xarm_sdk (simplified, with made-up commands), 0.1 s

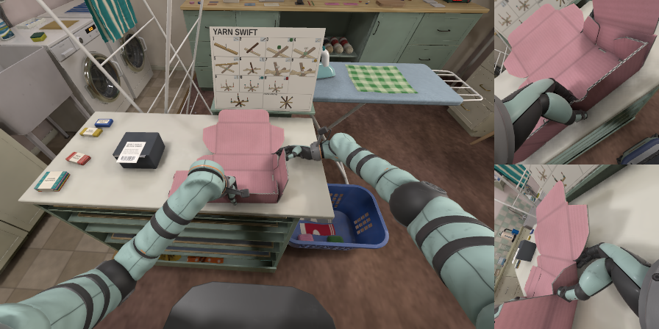R 555 -71 37, -49 87 -6, 74 38 -55, 53, tips 16 7 104, 18 74 105, 6 71 105. L 401 61 13, -20 -21 -96, -98 -2 21, 0, tips 12 -31 105, 16 -41 103, 4 -41 102. Base. Camera 108 3 552, 62 4 -78, 6 -100 -1
right.set_servo_cartesian([555.0, -70.9, 36.7, -96.7, -56.2, 35.0])
right.set_gripper_position(557)
right.move_thumb(15.9, 6.8, 103.8)
right.move_index(18.1, 73.6, 105.4)
right.move_middle(5.7, 70.8, 105.4)
left.set_servo_cartesian([401.2, 60.6, 12.7, 167.5, -11.6, -86.5])
left.set_gripper_position(0)
left.move_thumb(12.3, -30.9, 104.8)
left.move_index(16.0, -40.6, 102.9)
left.move_middle(4.1, -41.5, 101.6)
base.move(0.0, 0.0, 0.0)

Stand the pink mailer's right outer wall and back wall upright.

right.set_servo_cartesian([544.6, -66.3, 35.8, -108.3, -64.3, 48.7])
right.set_gripper_position(580)
right.move_thumb(15.3, 6.9, 104.8)
right.move_index(18.0, 73.3, 105.4)
right.move_middle(3.1, 74.9, 105.3)
left.set_servo_cartesian([400.1, 59.9, 2.4, 166.8, -11.7, -86.4])
left.move_thumb(15.2, -51.9, 96.7)
left.move_index(16.3, -34.4, 100.2)
left.move_middle(4.2, -40.1, 102.2)
base.move(-0.1, 0.2, 0.0)
